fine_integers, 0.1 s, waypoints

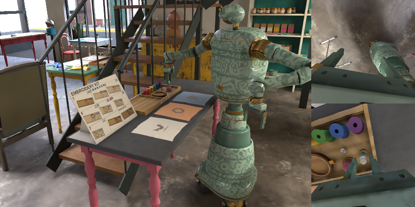R 261 -496 915, 0 -1 -100, -84 -55 1, 36. L 259 402 891, 0 0 -100, 0 -100 0, 110. Base. Camera 1385 1355 1520, -45 -83 -35, -88 48 -2
26089,-49571,91520,27568,-14910,16,3564,25881,40162,89079,-31413,-4,8,11000,0,0,0

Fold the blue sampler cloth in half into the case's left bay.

25927,-49284,94565,27553,-14961,166,3564,25859,40189,89133,-31413,-3,5,11000,23,51,3
